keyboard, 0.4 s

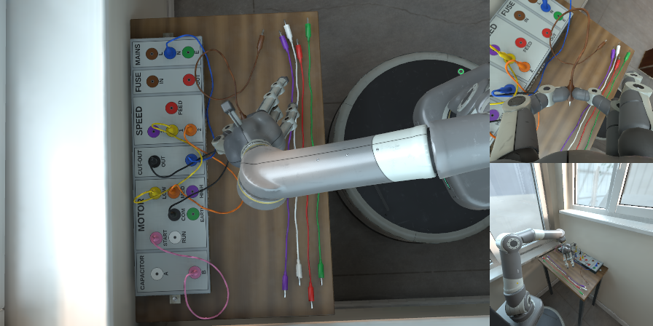R -13 1253 234, -12 85 51, 87 -16 47, 4, tips 0 -16 157, 30 103 173, 0 11 160, -30 94 176. Base. Camera 1373, -1 99 12, 100 1 0

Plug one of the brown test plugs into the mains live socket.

> d19 f26 s77 i5 e12 x4
